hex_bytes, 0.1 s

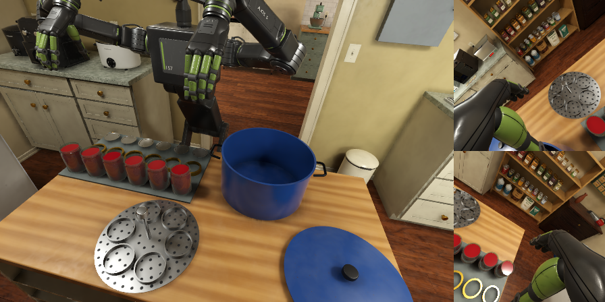R -463 211 702, 1 100 1, -31 1 -95, 96, tips 15 -12 123, 21 106 124, 4 106 125, -13 107 122, -28 104 102. L -50 192 504, 0 100 1, 30 -1 95, 96, tips 15 12 123, 21 -106 124, 4 -106 125, -13 -107 122, -28 -104 102. Base. Camera 596, 3 60 80, 100 -5 0

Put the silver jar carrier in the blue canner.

80D7F17F97F97F98000008008008008008008008008008008008008008008008007F380F7FD806806800000800800800800800800800800800800800800800800800800800800
